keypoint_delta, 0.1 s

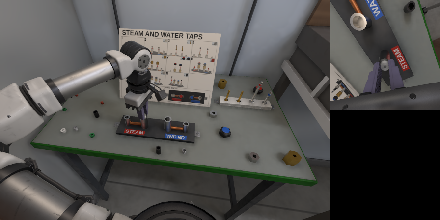R -78 431 398, -1 100 1, -40 0 -92, 16. Base. Head 8 46. Camera 516, 0 72 70, 100 0 0

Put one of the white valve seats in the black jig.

R500502500497500491505500509 B500500500
